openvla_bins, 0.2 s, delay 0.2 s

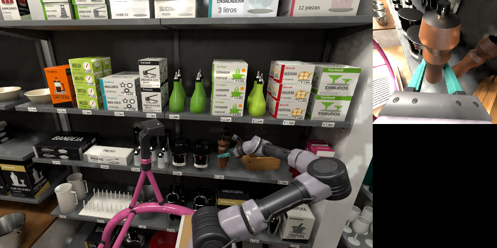R 211 180 1225, -62 28 74, 61 -42 67, 41. Camera 741, 0 -93 -38

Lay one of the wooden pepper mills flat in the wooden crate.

141 121 127 149 121 109 98
